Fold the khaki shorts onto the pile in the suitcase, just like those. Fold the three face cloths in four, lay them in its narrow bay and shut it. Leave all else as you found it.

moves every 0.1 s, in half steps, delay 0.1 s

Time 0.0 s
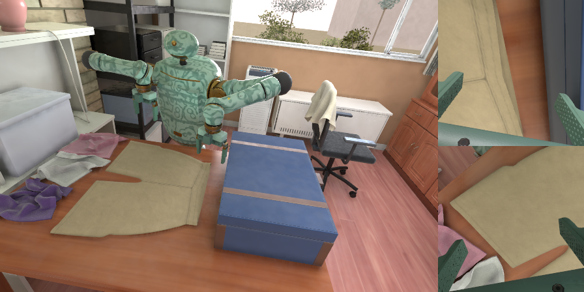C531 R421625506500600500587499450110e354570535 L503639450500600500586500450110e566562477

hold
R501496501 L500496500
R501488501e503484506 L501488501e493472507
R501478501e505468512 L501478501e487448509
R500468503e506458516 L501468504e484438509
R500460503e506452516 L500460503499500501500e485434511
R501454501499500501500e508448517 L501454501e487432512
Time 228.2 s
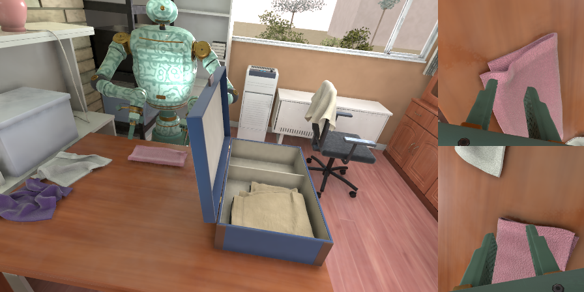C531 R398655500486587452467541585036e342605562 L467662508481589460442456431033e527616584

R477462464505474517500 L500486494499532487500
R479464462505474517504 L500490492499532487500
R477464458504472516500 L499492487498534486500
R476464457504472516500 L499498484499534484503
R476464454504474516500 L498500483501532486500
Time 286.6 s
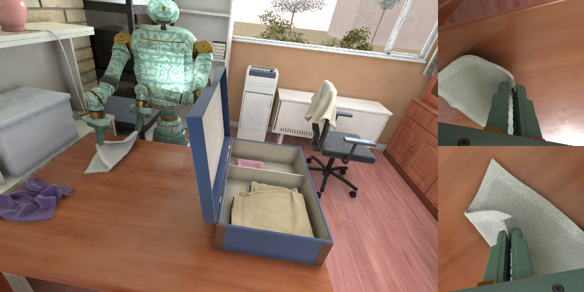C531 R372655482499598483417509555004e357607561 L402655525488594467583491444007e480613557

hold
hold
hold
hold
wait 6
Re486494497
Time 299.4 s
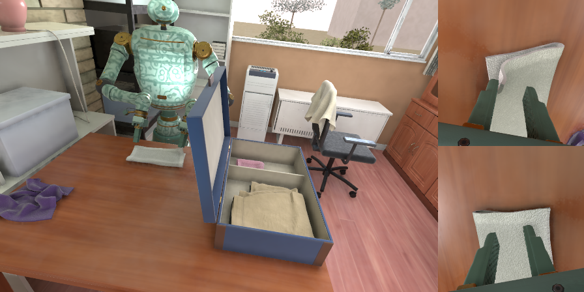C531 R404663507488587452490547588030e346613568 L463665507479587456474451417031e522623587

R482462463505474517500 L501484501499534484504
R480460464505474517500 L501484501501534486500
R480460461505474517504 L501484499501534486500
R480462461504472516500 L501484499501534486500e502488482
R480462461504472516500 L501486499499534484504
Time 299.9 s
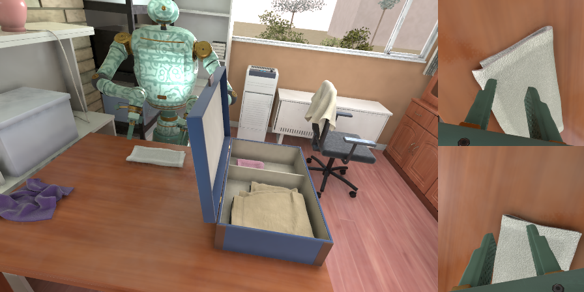C531 R399652496485587453460538583037e345602560 L463660506478590463441457432035e525617580

R477462461505474517500 L500490497498534486500
R477462458504474519503 L500494492499534484500
R476462457502474517500 L500498489501534486500
R475462455504474516500 L499500484501534486504
R473464457505474517500 L499502484498534486500
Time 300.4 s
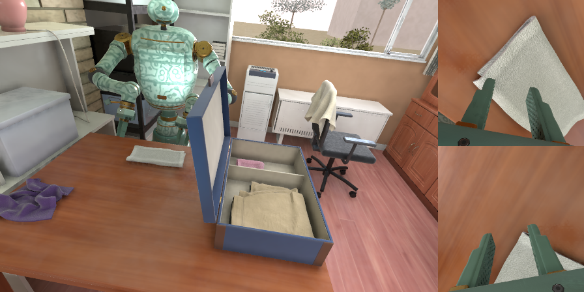C531 R393643484484586452435527571040e345594556 L464659504479593470417467455043e524614575

R473462454505472517503 L501504483498534486500
R475464455504472516500 L501506483499532484500
R473462454504472516500 L499504482499534484503
R473462454504474519500 L499506482499534484500
R473464454502474517500 L499506482499534487500
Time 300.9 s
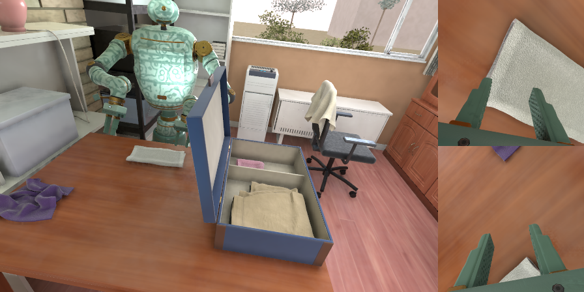C531 R386633472482586452416513553043e348585552 L463660499484595475404479484046e520612568

R476466460504476516500 L499504484499530487500
R477468461502478514503 L501504486499528487500
R485476473501484510500 L500502489497520491500
R491486484501490507500 L500502494499512496500
L500498497500506497500
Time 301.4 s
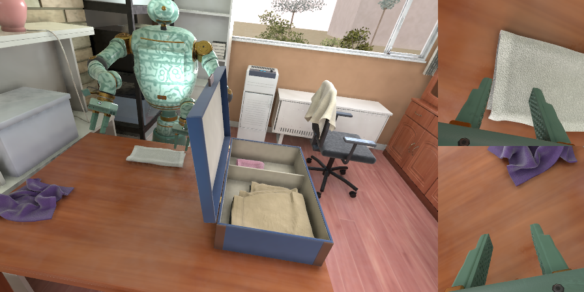C531 R381626462481585451407501537046e352579550 L463662496488597478401489508046e516610565

R499496499500498500500
hold
hold
L501504501
L501510501
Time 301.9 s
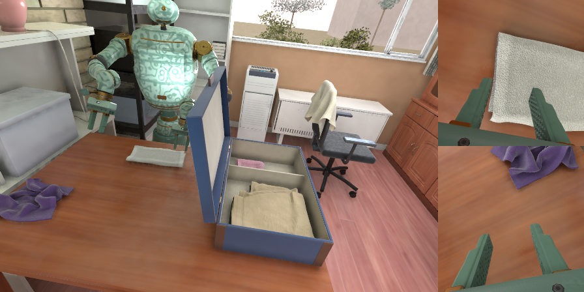C531 R380626461481585451406500535046e352579550 L463661495488597479401490509046e516610564

L501520501
L501526501499498501500
L501536501
L501540501501498501503
L501538501501498501500
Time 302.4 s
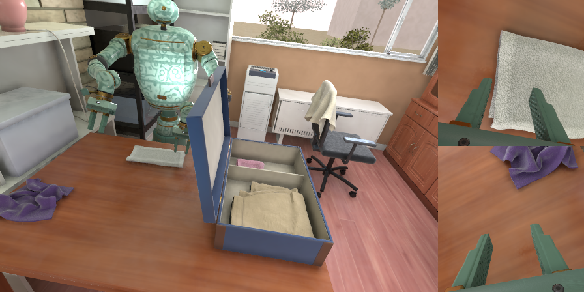C531 R380626461481585451407500536046e352579550 L464668495488597478401489508046e515612566

L500532500499498501500
L501522501
L501512501
L501506501
hold
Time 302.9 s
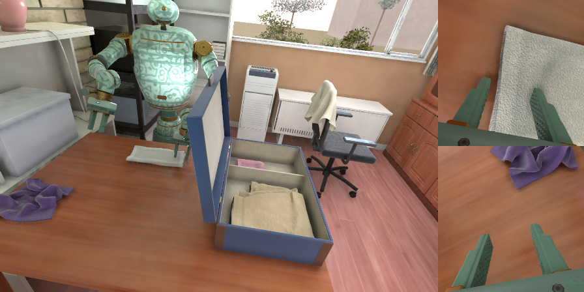C531 R380626461481585451407500536046e352579550 L464675495487597478401489507049e513615567

hold
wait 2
L500502500
L500504500
L499504501
L499504501
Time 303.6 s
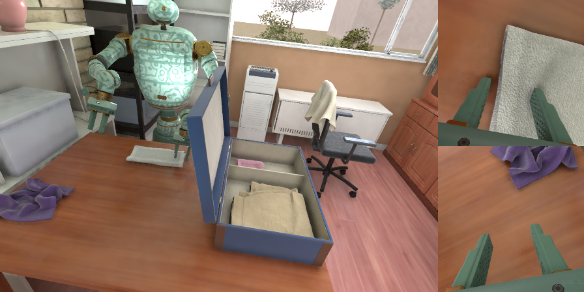C531 R380626461481585451407500536046e352579550 L464676495487597478401488507049e513615567

hold
hold
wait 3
L499504501501500501495
L493504501501500504500
L490504501501500504494
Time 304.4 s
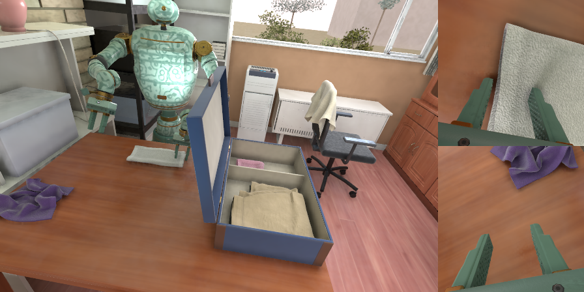C531 R380626461481585451407500536046e352579550 L464676495487597478401488507044e513615567

L489504502500500506500
L490502501500500506494
L489502502500500506500
L490502501500500506495
L490502501500500506500
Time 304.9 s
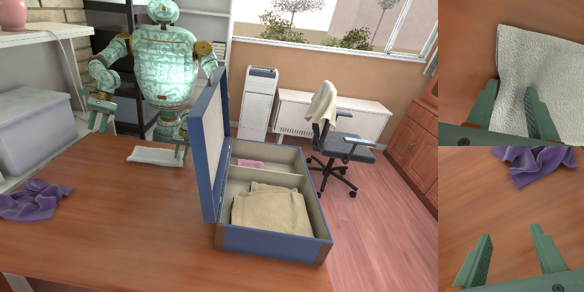C531 R380626461481585451407500536046e352579550 L462676496483596479401484507028e513615567

L493502501500500506494
L493502501
L494502500501500504495
L492502500501500504500
L493502501500500506494
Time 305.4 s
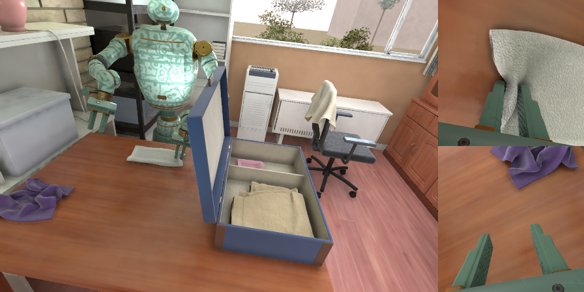C531 R380626461481585451407500536046e352579550 L460676496479596479402480507017e513616568

L493502501
L496502501500500503495
L496502501501500504500
L499504501501500504495
L500504503501500504495
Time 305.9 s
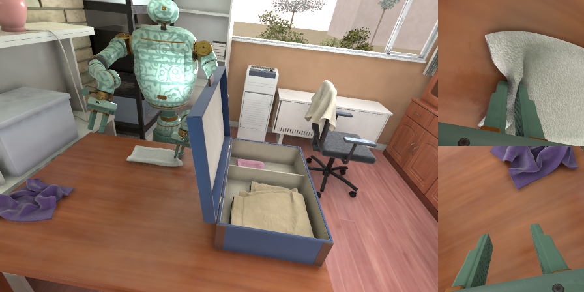C531 R380626461481585451407500536046e352579550 L459676496475595479403476507009e513616568

L500504503500500503495
L501504501500500500495
hold
hold
L500500500
L499496501500500497500
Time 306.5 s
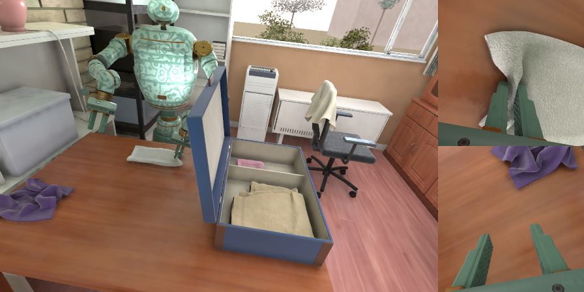C531 R380626461481585451407500536046e352579550 L459676496474594479403475507009e513616568

L499486501500498494500
L497476503500498492500
L494468503500500489500
L489462502501500486500
L483458502499500484500
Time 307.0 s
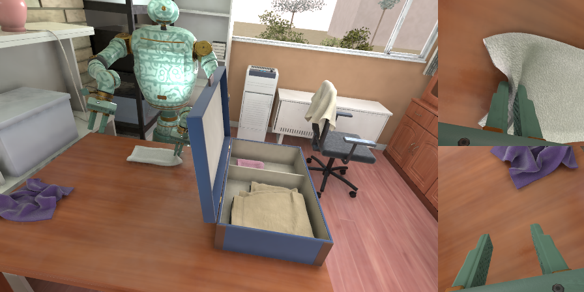C531 R380626461481585451407500536046e352579550 L458670496481596479402482506008e512614565

L477456502499500484500
L476458503501500486500
L470458503501500486500
L467462503499500484500
L466464504499500484500
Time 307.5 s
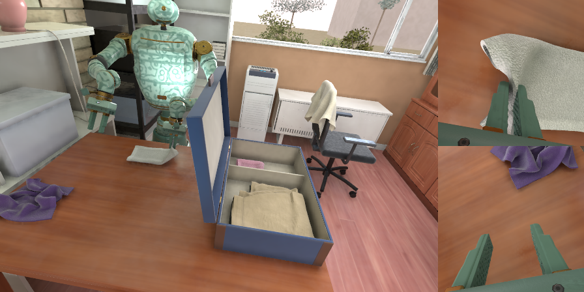C531 R380626461481585451407500536046e352579550 L452660496492597478400493506008e508610560

L464466506498500483500
L462468506498500483500
L462472506499500484500
L466476504501498486500
L476482503500498489500
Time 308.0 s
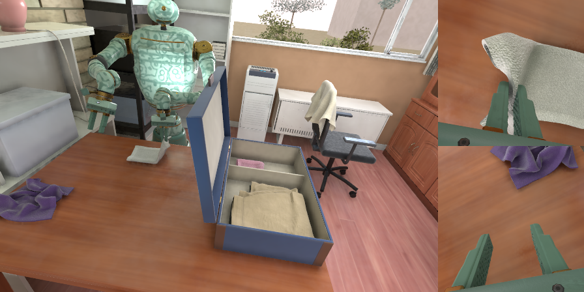C531 R380626461481585451407500536046e352579550 L441651497508597477401509506008e495606553

L483488502499500493500
hold
hold
hold
hold
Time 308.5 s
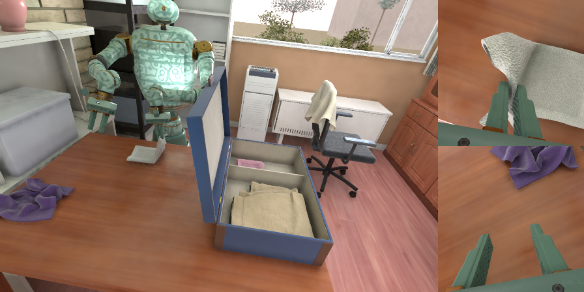C531 R380626461481585451407500536046e352579550 L438649497512597477401514506008e492605551

hold
L500498500501500499500
hold
hold
L494500503499500499500
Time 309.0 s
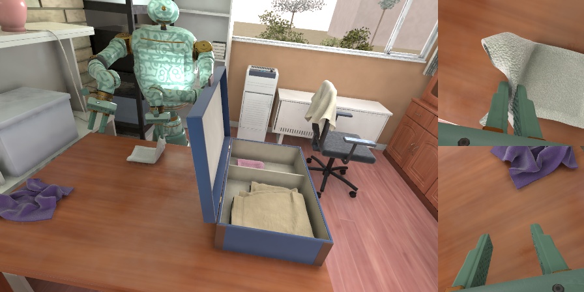C531 R380626461481585451407500536046e352579550 L438649497512597477401514506008e492604551

L489502502497500497500
L477506502496500496500
L466508502496502493500
L456510503495502491500
L453512503493502493500
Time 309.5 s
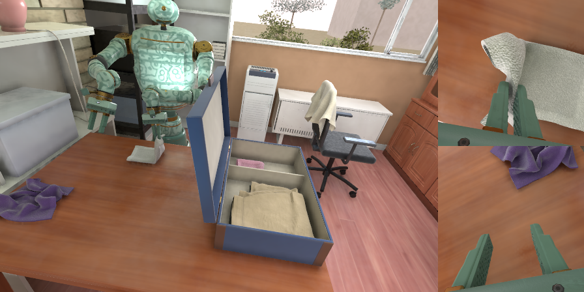C531 R380626461481585451407500536046e352579550 L433650497516595475402518506008e484604550

L455516504492502491500
L456518503492502491500
L456520503493502493500
L459522503495502494500
L462526503495502494500
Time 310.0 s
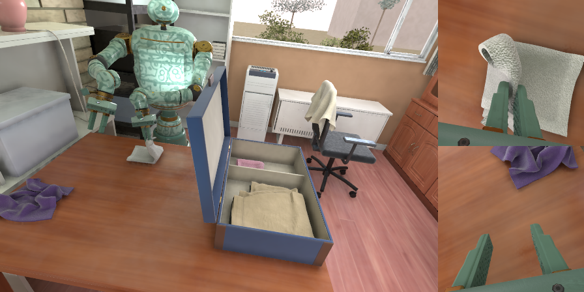C531 R380626461481585451407500536046e352579550 L422655498522593470403525506008e474605551

L465528503495502494500
L467528503495502494500
L470528503496502496500
L472528502496502496500
L474528502
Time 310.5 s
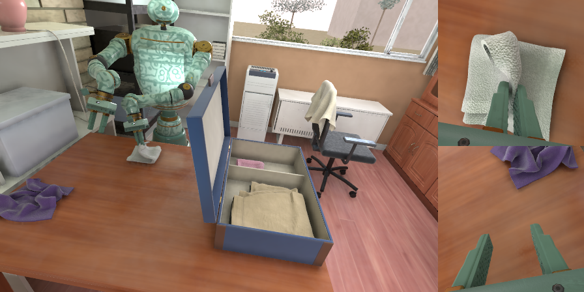C531 R380626461481585451407500536046e352579550 L412663498527590465405531507008e459604554

L479526503497500497500
L483524502497500497500
L486522502
L487520501500500497500
L491514503500500497500
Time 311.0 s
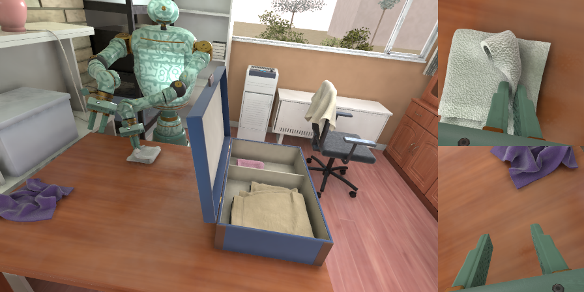C531 R380626461481585451407500536046e352579550 L407670498529589464406533506008e449603558

L493506501
hold
hold
hold
L501500501500500500506
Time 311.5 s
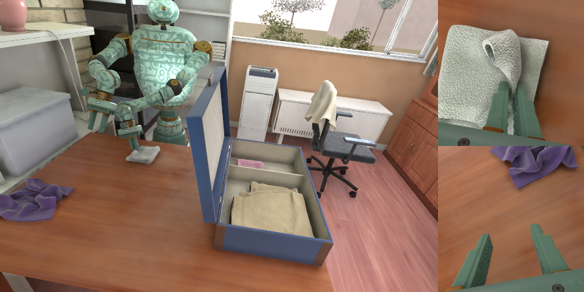C531 R380626461481585451407500536046e352579550 L406671498530588464406534506008e447602559

hold
L499498501500500500510
L496494501500500500505
L494488503500500500505
L496484504
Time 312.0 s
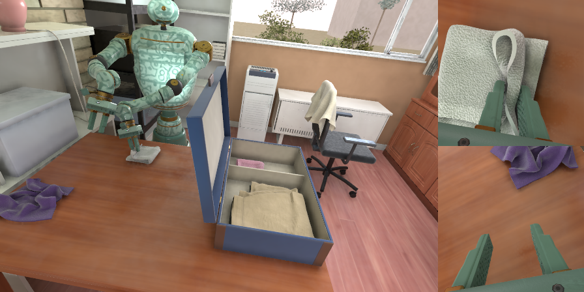C531 R380626461481585451407500536046e352579550 L405671498530588464406534506014e446602559

L498480504500500500514
L498476507
L501472507500500503506
L508472506503500506500
L520470504505498512507
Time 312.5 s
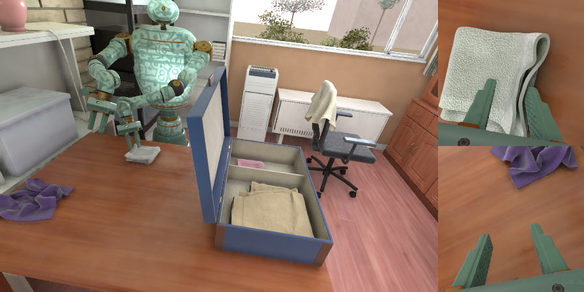C531 R380626461481585451407500536046e352579550 L405665500529589464406533507036e452603556

L530470500506498516500
L540474496508498520507
L550478495510498526500
L554482493510498529500
L558484492512498530500
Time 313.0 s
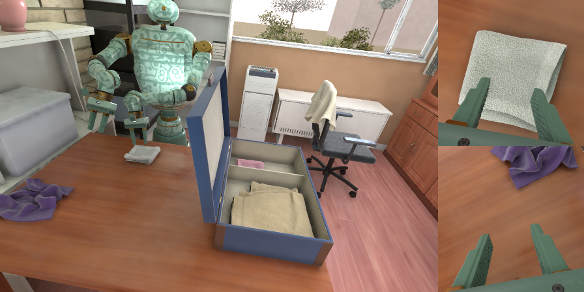C531 R380626461481585451407500536046e352579550 L415658499512595470401514507050e474607553

L557492494512500530500
L553496492512500530500
L543498493509500524500
L528498495506500516500
L516498499504500507500
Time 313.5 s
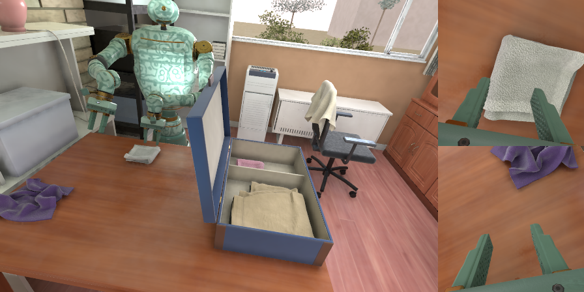C531 R380626461481585451407500536046e352579550 L428657497488597479401489507050e493610555

hold
hold
L500500500500500500500
hold
hold
L500508503501502501500
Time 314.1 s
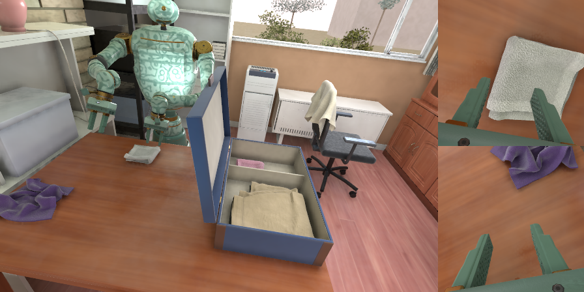C531 R380626461481585451407500536046e352579550 L429657497485597480401486507050e493610555

L499518501503504503500
L500534500504506507500
L499544501505508509500
L499552501505508509500
L497550500505508509500
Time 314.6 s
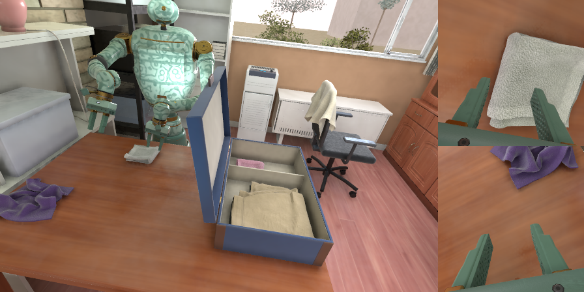C531 R380626461481585451407500536046e352579550 L429666497479597486403480511050e493612557

L497544500
L499536501
L499524501500500500500
L499512501
hold
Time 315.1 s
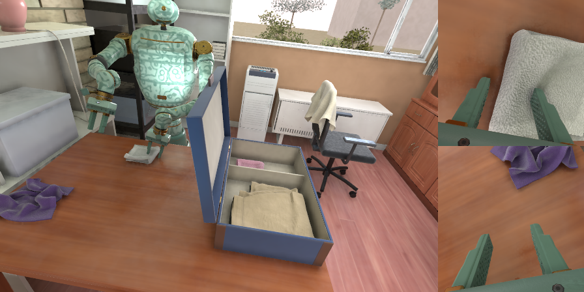C531 R380626461481585451407500536046e352579550 L428675497476596488403478513050e490614558

hold
L501500501
hold
hold
L500502500
hold
L500504500
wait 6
L499504501500500503495
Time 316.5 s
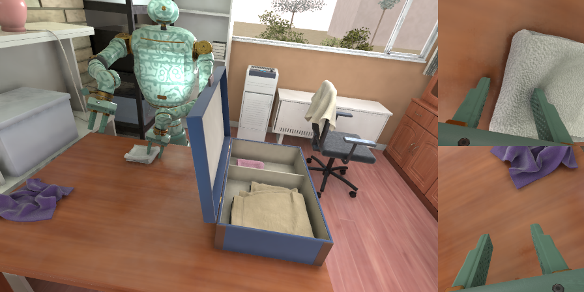C531 R380626461481585451407500536046e352579550 L428675497476596488403478513050e490614558

L494502503
L493502501500500506495
L490502501501502507500
L493502501501500507495
L491502503501500510500
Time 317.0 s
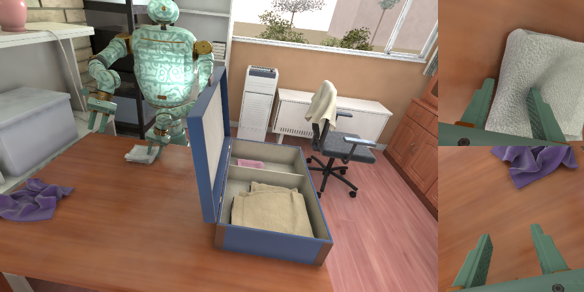C531 R380625461481585451407500536046e352579550 L427675497473596488404475513040e490615559

L494502503501500510495
L493502501501500510500
L493502501502500511495
L491502503502500514500
L493500501501500513494
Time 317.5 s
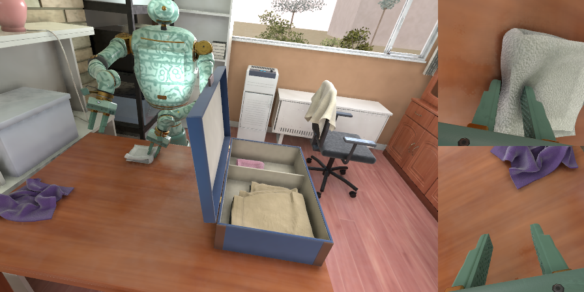C531 R380626461481585451407500536046e352579550 L425675498464593490407465513026e492616560

L491502503501500513500
L493500501500500508495
L493500501
L493500501500500500494
L493500501
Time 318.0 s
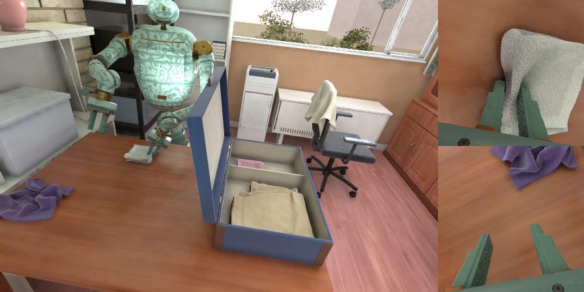C531 R380626461481585451407500536046e352579550 L424675498457590490410458513012e492617561

L494502503500500500494
L496502501500500500494
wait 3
L499502501
hold
hold
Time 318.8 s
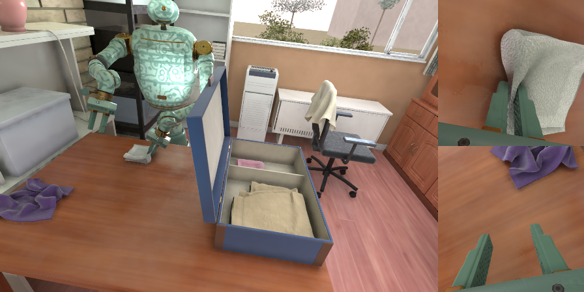C531 R380626461481585451407500536046e352579550 L423674498457590490410458512009e492617561

L499500501
L496494501500500497500
L496484501499500496500
L496472501500500494500
L496464501499500493500
L496460501499500490500
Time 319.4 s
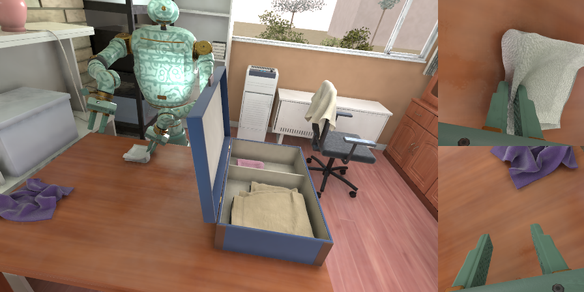C531 R380626461481585451407500536046e352579550 L422670498461591490408462512009e492615559

L497454503499500490500
L498450504499500490500
L500444503499500490500
L503440503499500487500
L503438503499500487500
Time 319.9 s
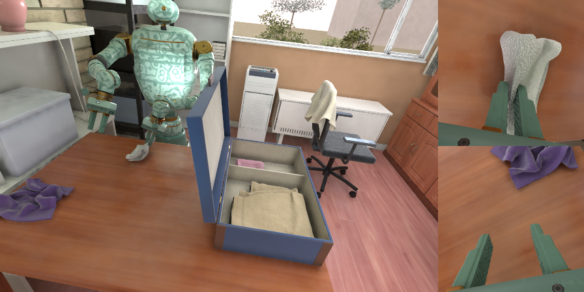C531 R380626461481585451407500536046e352579550 L422656498470595488405472513009e492610555

L503438503499500487500
L504440504499500487500
L503446506500500489500
L501460504500500492500
L500474503500502494500
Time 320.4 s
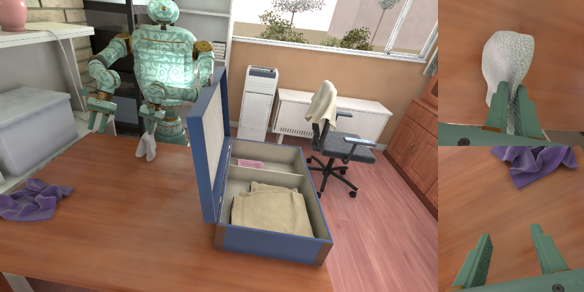C531 R380626461481585451407500536046e352579550 L423642499480597487403481513009e492602550

L501486501
hold
hold
L500500500
hold
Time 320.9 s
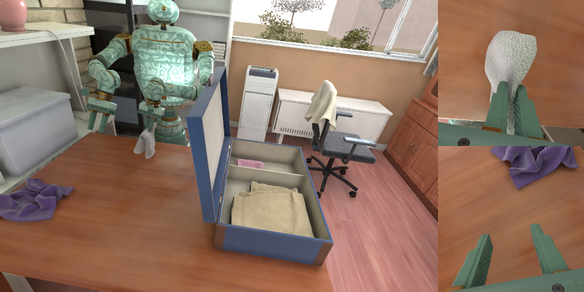C531 R380626461481585451407500536046e352579550 L423640499480597487403482513009e492601549

hold
hold
hold
hold
L501498501499498499500
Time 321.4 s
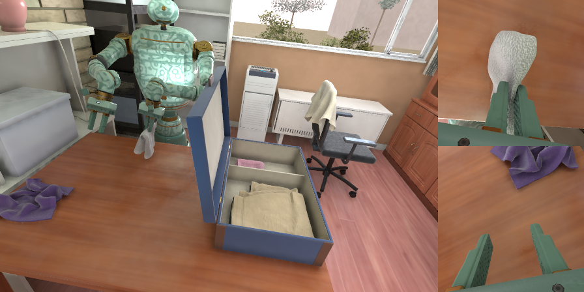C531 R380626461481585451407500536046e352579550 L423640499480597487403482513009e492601549

L510496507499496499500
L521490516501492499500
L540482528504486499500
L558476539504478499500
L573472549506472500500
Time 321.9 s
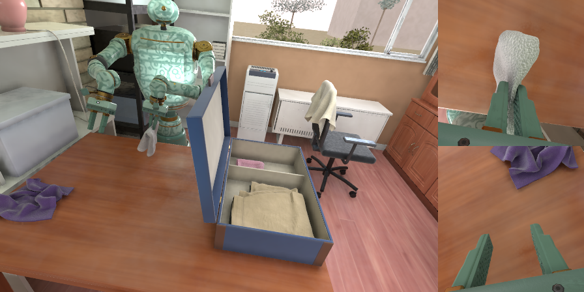C531 R380626461481585451407500536046e352579550 L429637503482597487402482505009e497600550

L579468555506470500500
L580466557507470499500
L579466555507470499500
L579468555507468499500
L581466555508468500500
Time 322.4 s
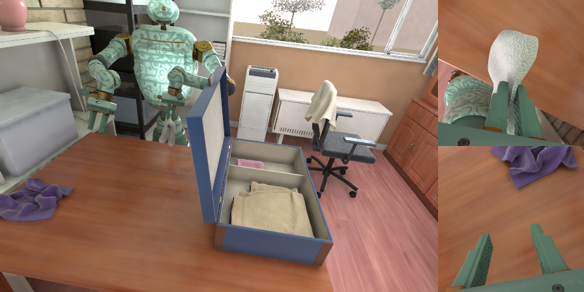C531 R380626461481585451407500536046e352579550 L451628518485598485405482475009e523593558

L581466555508468500500
L581466555506468500500e575464551
L579466555506468500500
L580466557508468500500
L580466557508468500500
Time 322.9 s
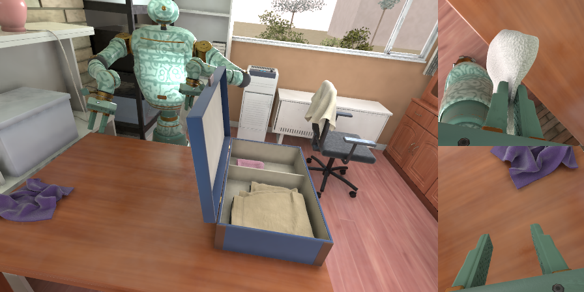C531 R380626461481585451407500536046e352579550 L472620533488598486416483449009e543582572

L581466555507468499500
L580466554506468500500
L580466554506468500500
L573470552506472500500
L566472545506474500500
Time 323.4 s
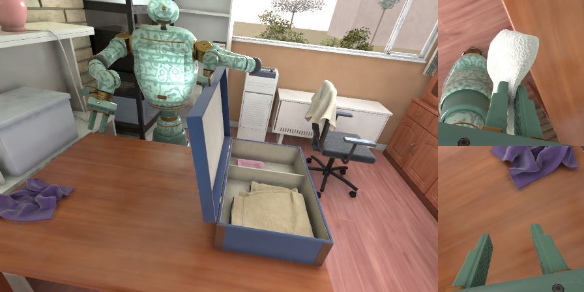C531 R380626461481585451407500536046e352579550 L491612546491599487431484429009e555570590

L548478534506480500500
L530486521503486500500
L514494509
hold
hold
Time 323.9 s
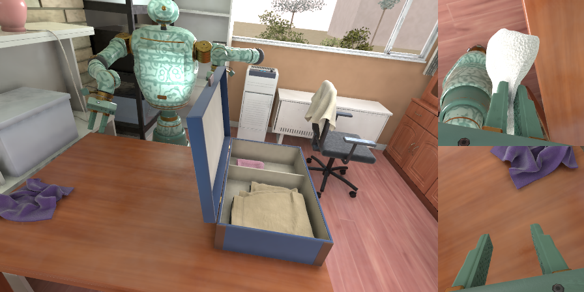C531 R380626461481585451407500536046e352579550 L500608552492599488441486421009e559560606

hold
hold
B500502500
B502509502
L501500501501498501500 B504519504
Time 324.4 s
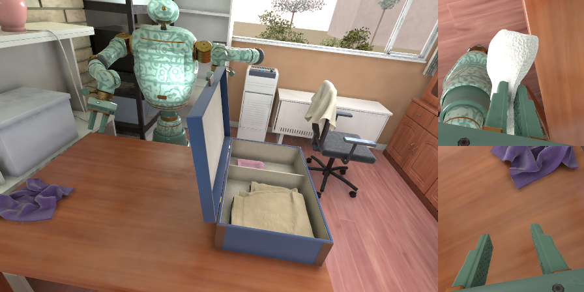C531 R381626461482585451406500535046e353579549 L501608552492599489441486421009e561561606

B506530506
B508540507
B509547509
B510553510
B511557510
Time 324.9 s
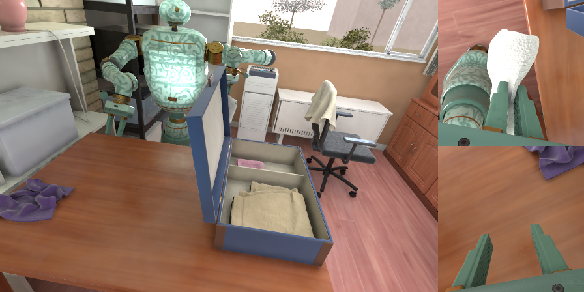C531 R408626454483585450405500533046e377579542 L525609549492599489443486419009e583561605

B511558510
B511556511
B510554511
B509548509
B508541507
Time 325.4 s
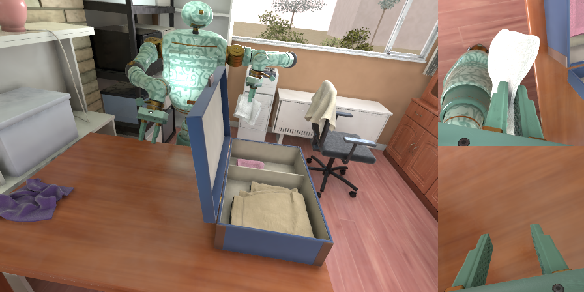C531 R441626447484585450404500529046e404579534 L554609545492599489446486417009e607560603

L496496501 B507532506
B504522504
B502511502
hold
hold
